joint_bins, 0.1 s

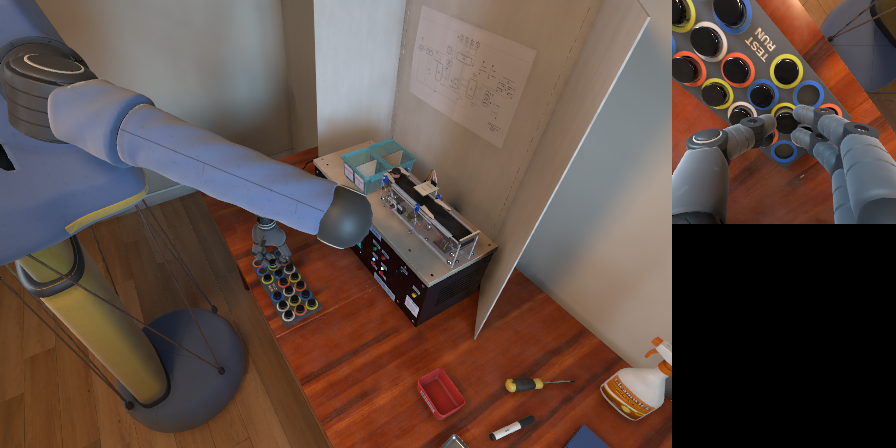R joints 66 51 -113 124 -60 -35 30, 431 -256 50, 0 1 -100, -59 81 0, 18, tips 0 -21 176, 15 20 178, -15 20 178. Torso joints 896. Base. Camera 91 -1060 1077, 43 56 -71, 80 -60 1

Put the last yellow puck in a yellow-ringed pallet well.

127 128 128 127 129 128 127 5 128 128 128 128 128 128 128 128 128 128 128 128 128
